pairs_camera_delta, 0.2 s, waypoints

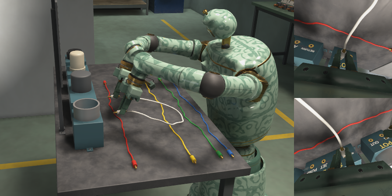R -137 -14 1583, -38 92 11, 18 20 -96, 14. L -100 49 1446, -42 86 29, 30 43 -85, 14. Base. Camera 754, 3 -91 -41

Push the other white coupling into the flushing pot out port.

R: position x=-13 y=+40 z=-3 rotation rx=-0.8 ry=-1.9 rz=-0.7 grip=-13 | L: position x=-19 y=+31 z=+20 rotation rx=-0.1 ry=+2.0 rz=+1.6 grip=-14 | base forward=+0 left=+0 turn_left=+0.0
